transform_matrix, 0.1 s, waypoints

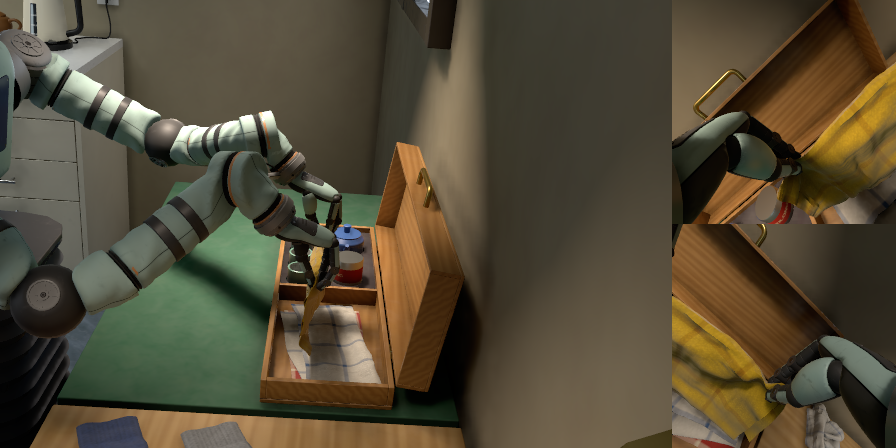R 648 -157 963, 14 8 -99, 99 0 14, 0, tips 13 30 106, 19 42 105, 2 42 106. L 655 29 952, 13 -11 -98, -99 0 -14, 0, tips 14 -33 106, 20 -42 105, 4 -40 106. Base. Camera 630 -1145 1483, 3 92 -40, 100 0 8
right matrix: -0.014 0.990 0.141 0.648 0.997 0.003 0.076 -0.157 0.075 0.142 -0.987 0.963; gripper: 0.000; thumb: 0.013 0.030 0.106; index: 0.019 0.042 0.105; middle: 0.002 0.042 0.106
left matrix: -0.017 -0.991 0.134 0.655 -0.994 0.002 -0.111 0.029 0.110 -0.135 -0.985 0.952; gripper: 0.000; thumb: 0.014 -0.033 0.106; index: 0.020 -0.042 0.105; middle: 0.004 -0.040 0.106
base: 0.000 0.000 0.000

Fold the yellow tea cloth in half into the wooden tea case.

right matrix: -0.014 0.990 0.141 0.648 0.997 0.003 0.076 -0.158 0.075 0.142 -0.987 0.970; thumb: 0.014 0.050 0.099; index: 0.016 0.030 0.100; middle: 0.004 0.034 0.103
left matrix: -0.015 -0.991 0.131 0.650 -0.997 0.005 -0.079 0.030 0.078 -0.131 -0.988 0.971; thumb: 0.014 -0.051 0.099; index: 0.017 -0.031 0.101; middle: 0.004 -0.033 0.102
base: 0.000 -0.001 0.000
